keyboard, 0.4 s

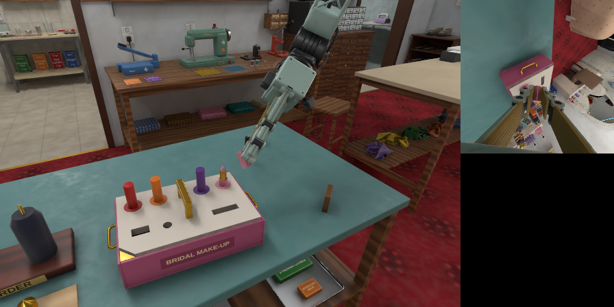R 46 322 552, -49 60 -63, 17 -64 -75, 20. Camera 478, 0 50 86, 100 0 0

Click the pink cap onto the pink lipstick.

> a17 r12 i7 q14 j11 x9
